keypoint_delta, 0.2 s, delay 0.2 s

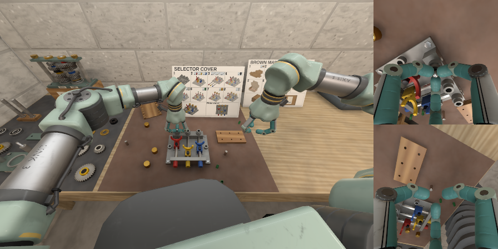R 267 385 333, 0 100 0, -11 0 -99, 24, tips 0 -20 132, 17 10 132, -17 10 133. L -50 490 422, 0 100 -1, 0 1 100, 8, tips 0 11 132, 11 -6 132, -11 -6 132. Base. Head -12 46. Camera 1376, 0 72 69, 100 0 0

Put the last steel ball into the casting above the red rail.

R500500500504500538496500462t500473514i524514514m477514514 L500501500499499491499500507t500498498i497503498m504503498 B500500500
